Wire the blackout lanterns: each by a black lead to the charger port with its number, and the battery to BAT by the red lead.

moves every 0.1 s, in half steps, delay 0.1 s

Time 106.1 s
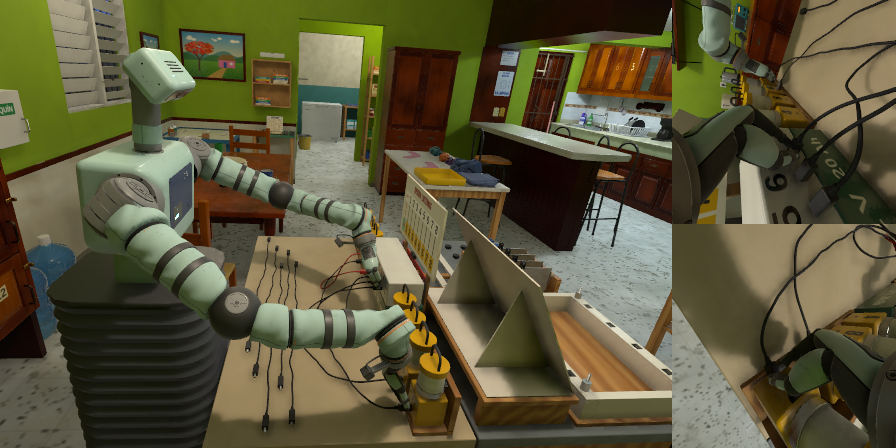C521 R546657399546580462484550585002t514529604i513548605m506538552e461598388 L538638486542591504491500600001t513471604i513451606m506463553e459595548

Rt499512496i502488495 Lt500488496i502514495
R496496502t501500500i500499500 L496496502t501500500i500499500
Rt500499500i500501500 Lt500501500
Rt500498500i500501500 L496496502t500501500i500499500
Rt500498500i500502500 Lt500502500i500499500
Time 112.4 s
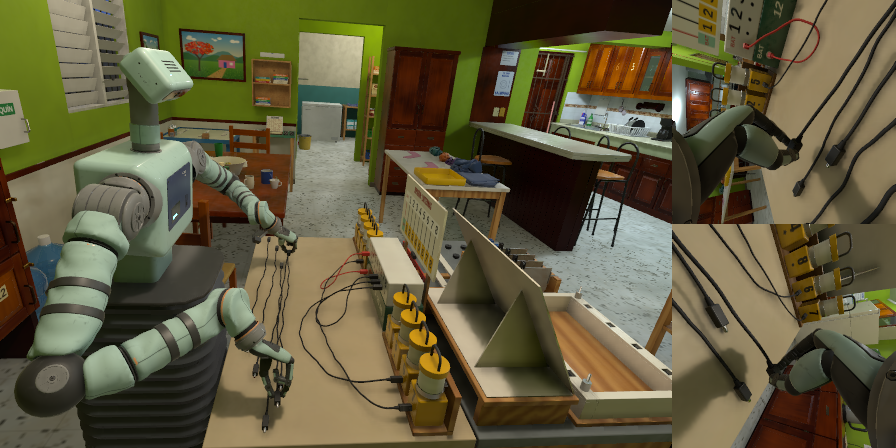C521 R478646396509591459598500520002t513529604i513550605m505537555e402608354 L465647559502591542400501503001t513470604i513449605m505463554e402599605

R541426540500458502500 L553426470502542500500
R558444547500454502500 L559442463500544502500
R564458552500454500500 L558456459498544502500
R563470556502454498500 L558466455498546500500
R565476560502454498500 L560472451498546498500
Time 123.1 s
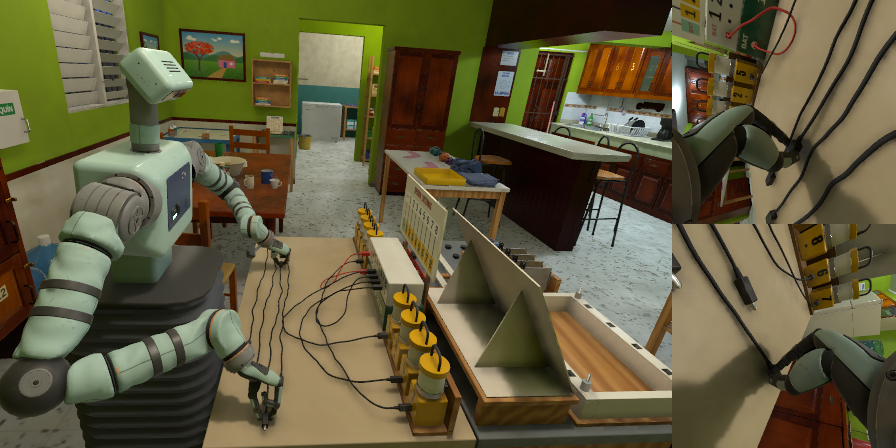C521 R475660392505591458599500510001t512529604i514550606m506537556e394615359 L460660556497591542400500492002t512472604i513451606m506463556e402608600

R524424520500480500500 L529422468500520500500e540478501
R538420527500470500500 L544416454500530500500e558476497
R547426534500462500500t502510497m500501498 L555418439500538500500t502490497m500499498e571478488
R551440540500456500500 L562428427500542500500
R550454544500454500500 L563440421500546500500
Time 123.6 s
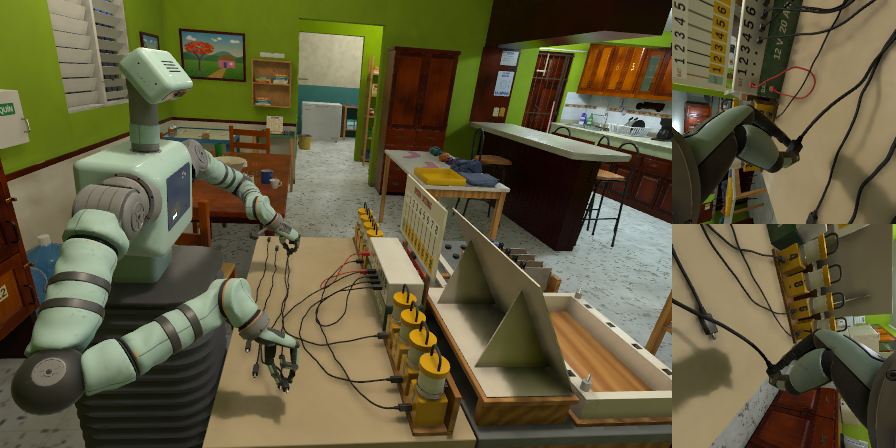C521 R486641400517590460592500540002t513529604i514550606m506538554e407606354 L473640542509591542402500522003t513472604i513451606m506462553e418603597

R550468546502454500500 L563450417498548500500
R550478546502452500500 L561458417498548500500
R548486546502452500500 L562468415498548498500
R548492546502452500500 L560474415498548498500
R548498546502452498500 L560478415498546500500
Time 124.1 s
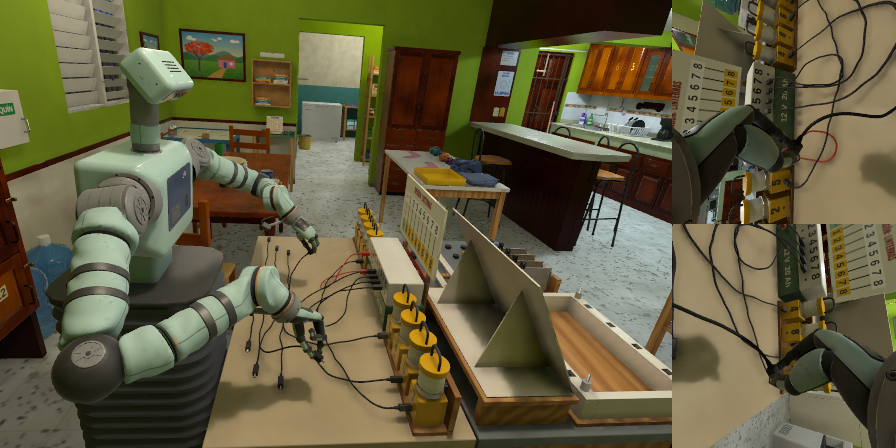C521 R501636413531591472566501575002t513529604i514550606m506538553e422600355 L491630518526590534422499562003t513472604i513451606m506462553e437599587

R548502546502452498500 L560482415498546500500
R548506546500452500500 L559488417498548498500
R548510544500454500500 L559492419498548498500
R550514544502454500500e555512541 L563496421498548500500
R552520545502452500500e558518551 L565500421498548500500
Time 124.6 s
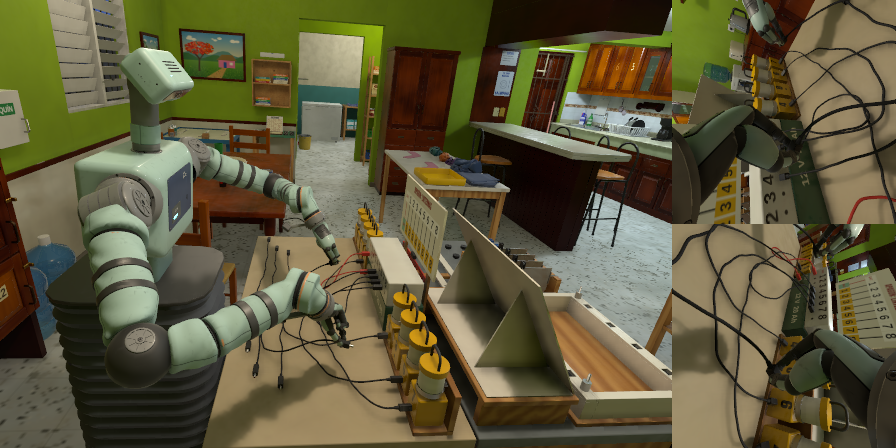C521 R515639426540591488527501596002t513529604i514550606m506538553e437599362 L509627494538591520456499590003t513472604i513451606m506462553e451594572

R561530543500454498500e563522564 L573508426496546500500
R569538542500458498500 L578516434496544498500
R565546534500468500500 L572526454498532498500
R556548523500480498500 L562534475498520498500
R539540513498490498500 L545532492498510498500
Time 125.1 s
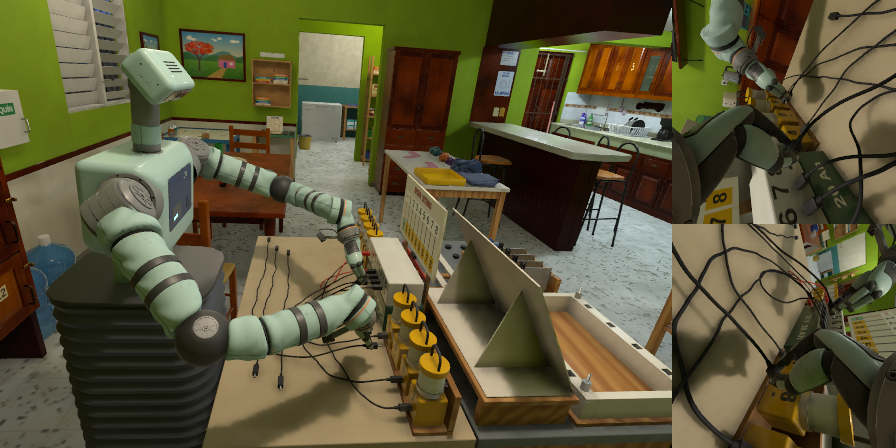C521 R533651436542591504492499600002t513529604i514550606m506538553e453605382 L529633478541591505490500599003t513472604i513451606m506462553e460592551

R526528506498496498500 L528526500
R514518503 L514518503500500498500
R506510503 L508512503
R502502500
R500498500
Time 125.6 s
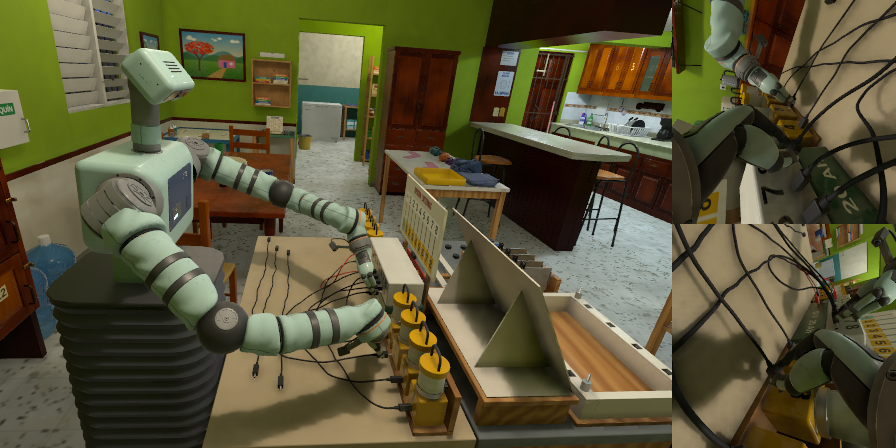C521 R538657437542591504491500600002t513529604i514550606m506538553e456606388 L534638478542591504491500600003t513472604i513451606m506462553e460593546

hold
Rt502509498i501489496 L496498504
hold
hold
hold
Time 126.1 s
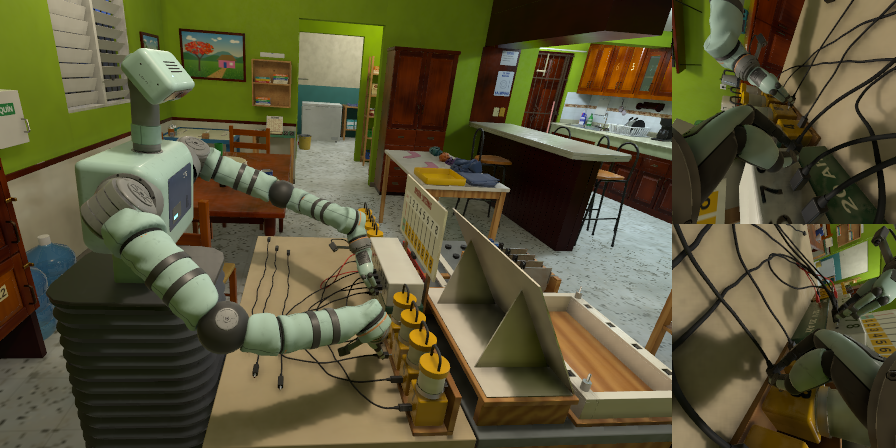C521 R538657437542591504491500600002t514529605i513549605m506538553e456606388 L534638478542591504491500600003t513472604i513451606m506462553e460593546

R496496502 L496496504
hold
hold
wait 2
R502494500 L502498500
R506494501 L508498501
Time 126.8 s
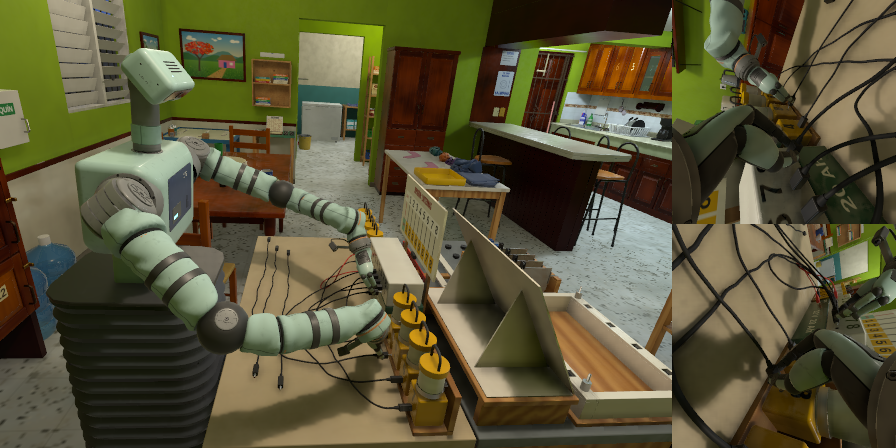C521 R538657437542591504491500600002t514529605i513549605m506538553e456606388 L534638478542591504491500600003t513472604i513451606m506462553e460593546

R508496503 L510496501
R510496503 L508496501
R508496501 L508496505
R506498497t500511497 L505498506
L504500504
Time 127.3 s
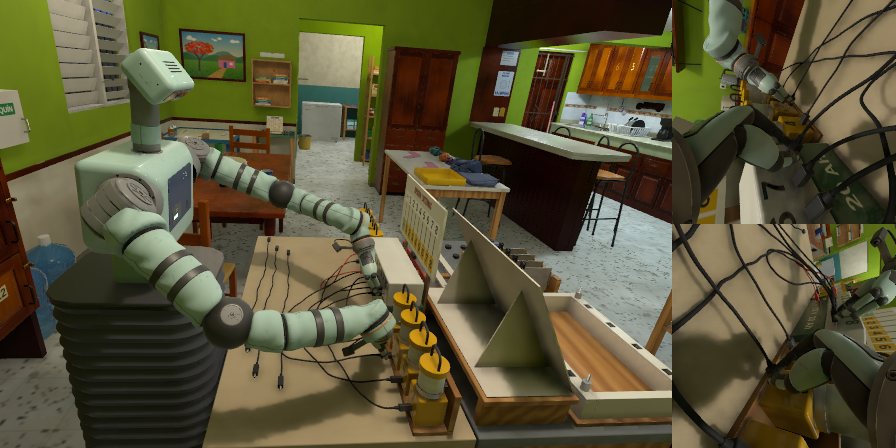C521 R540656437542591504490500600002t514529605i513549605m506538553e458605391 L537638478542591504491500600003t513472604i513451606m506462553e461592543

Lt500491497
hold
hold
R504500502t501517494i503484494 L504498504t500485495i503516493
R508500503t501524490i504478490 L506498504t501478491i504523489
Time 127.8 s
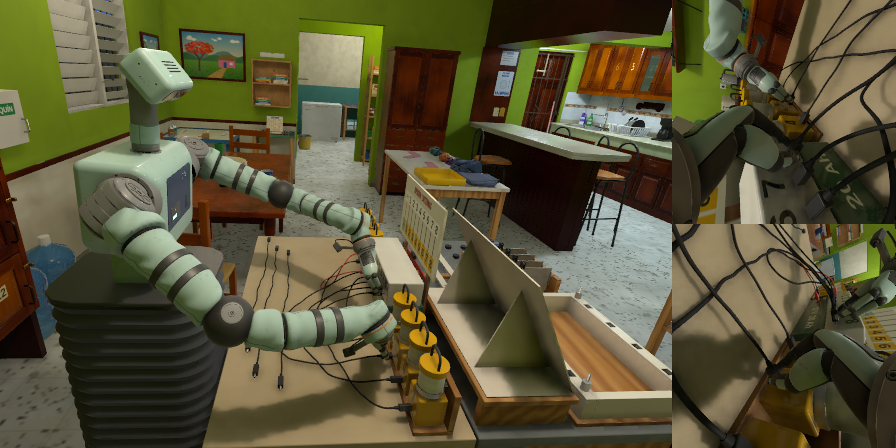C521 R540657436542591504491500600002t514529605i513549605m506538553e458605392 L537638478542591504491500600003t513472604i513451606m506462553e461592542

R512500501t501524489i504477489 L509500507t501477491
R516500501t501525489 L515502507
R518500502 L517502508i503522489
R518502502i504476488 L519502508
R516502501 L517504508
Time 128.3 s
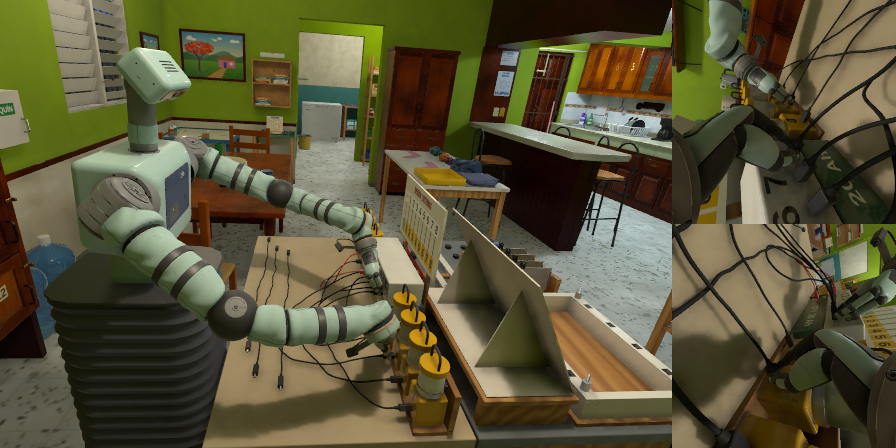C521 R542657436542591504490500600001t515530605i514549605m506538553e461604396 L539638478542591504491500600002t514471604i515452605m506462553e461591539

hold
hold
R498500502 L500500504
R488498503 L488498499
R488498503 L488498499
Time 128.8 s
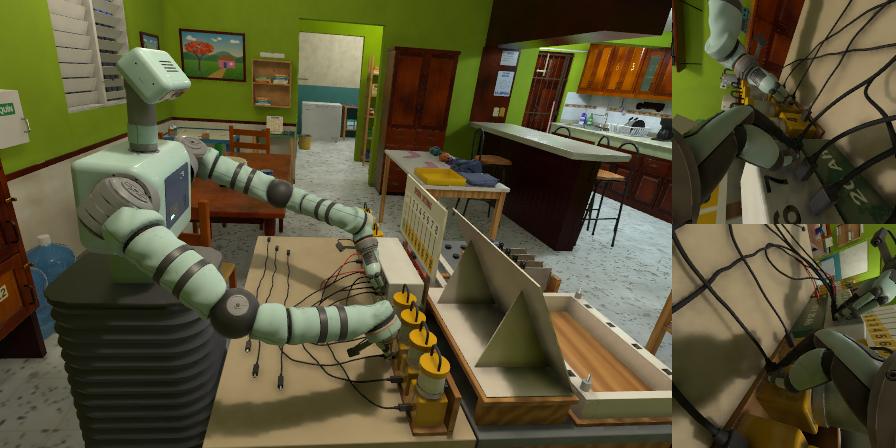C521 R542657437542590504491500600001t515530605i513549605m506538553e460605393 L539638478542591504491500600002t513471604i514452605m506462553e461592541

hold
hold
L492496501
Rt500518493i504482492 Lt502483493i503518492
R496496504t500506498i501493498 L494496501t501494498i501506498
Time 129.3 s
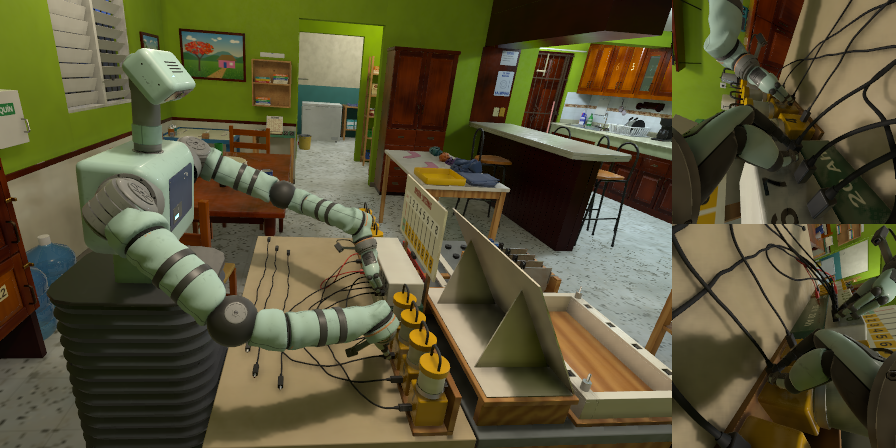C521 R542657437542590504491500600001t514530605i513549605m506538553e459605392 L538638478542591504491500600002t512471604i514452605m506462553e461592543

Rt500499500i500501500 L496496502t500501500i500499500
Rt500499500 Lt500501500i499499500
Rt500499500i500502500 Lt500502500i499498500
R498494502t501499500i500502500 Lt501502500i500498500
R496492502t501495500i500506500m500500501 L496494502t501505500i500494500m500500501
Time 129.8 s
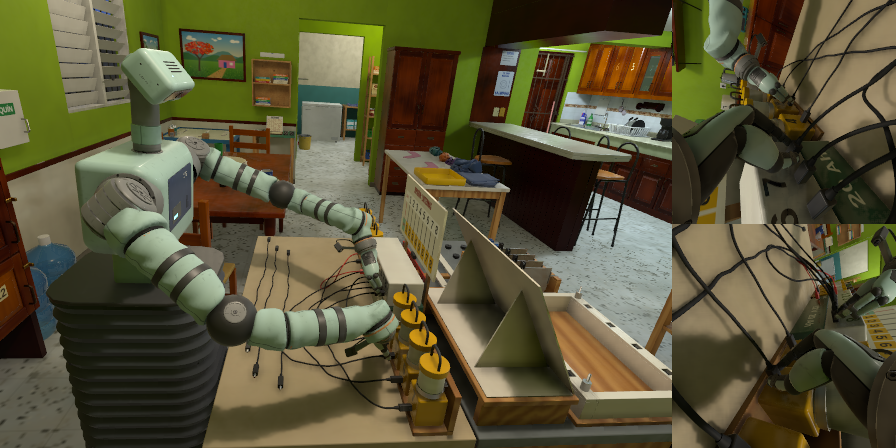C521 R542657437542590504491500600005t513526605i513551605m506538553e459605392 L538638478542591504491500600006t512474604i513449606m506462553e461592542

R490482501500502500500t500494499m500501503 L488484503m500499503
R478470500500504500500t499495499m500499506 L477472508500496500500t500503500m500501504
R460452497500512500500t499498500m500499503 L458458524500488500500i499498500m500502506
R446438497500522500500t499500500m500499505 L438450543500478500500m499501506
R438442499500532500500m500500504 L426456568500468500500m500502504
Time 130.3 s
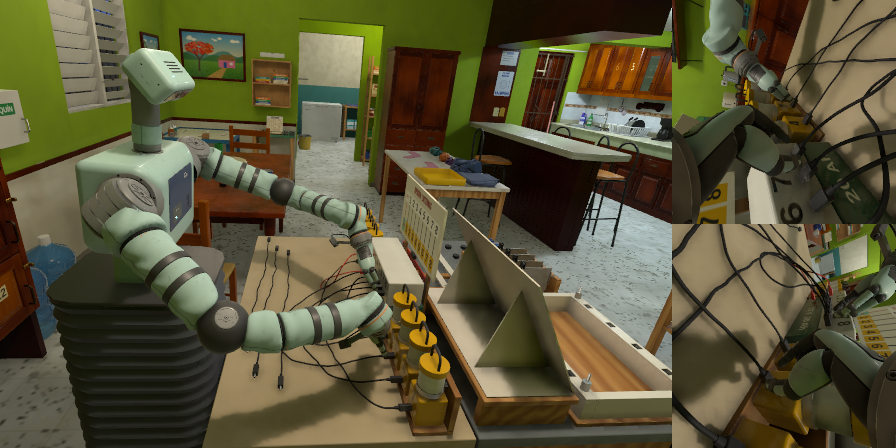C521 R536649436543590500498501600013t513521604i513557605m506537558e453603380 L532632482542590507484500599012t513478604i513444606m506463558e459591556

R438454499500538502500t499503500i499498500m499500505 L424468590498462502500t500499500i500502499m500500504
R442466499502540502500t500507499i500494499m499500502 L427480600498460502500t501494499i501507498m500500502
R448476500502540500500t500502500i500498500m500500501 L433488605500460502500t500498500i500502500
R452484500500538500500t500507498i501492498 L435492607502460502500t501494499i501505499
R452488500500538500500t500498500i500501500 L437494607502460502500t501487496i502512496m500500498
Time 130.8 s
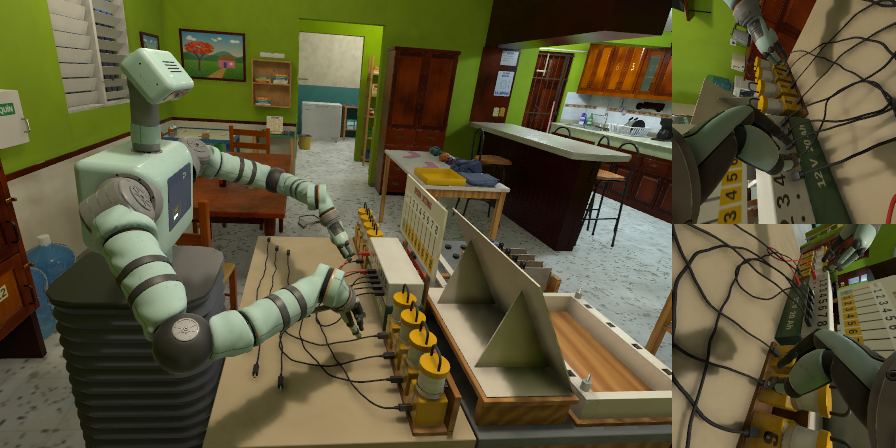C521 R519639435540590484537500593006t513526604i513553605m505537562e444601368 L510625510537590522447501585007t513475604i513447605m505464562e445590583

R452490498500540500500 L437498607500460502500t500501500i500498500m500500501
R454490498500540500500 L437498607500460500500t499504501m500500501
R454488500500540500500 L435498607502460500500m500500501
R454486498500540502500 L434500609502460502500i499496501
R452486498500540502500 L435500607502460502500
